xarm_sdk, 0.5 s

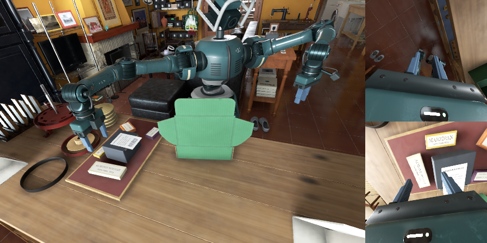R 403 -675 997, 0 -1 -100, -82 57 0, 74. L 439 218 1014, -1 0 -100, 26 -97 0, 32. Base. Camera 999 -465 1450, -79 18 -59, 26 96 -6
right.set_servo_cartesian([403.4, -675.3, 996.7, -179.9, -0.3, -124.8])
right.set_gripper_position(573)
left.set_servo_cartesian([439.4, 217.9, 1014.2, 179.9, 0.4, 15.2])
left.set_gripper_position(248)
base.move(0.0, 0.0, 0.0)

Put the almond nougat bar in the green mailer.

right.set_servo_cartesian([403.9, -675.0, 996.7, -179.8, -0.3, -124.8])
left.set_servo_cartesian([439.9, 218.2, 1013.8, 180.0, 0.4, 15.2])
base.move(1.0, -33.7, 5.0)
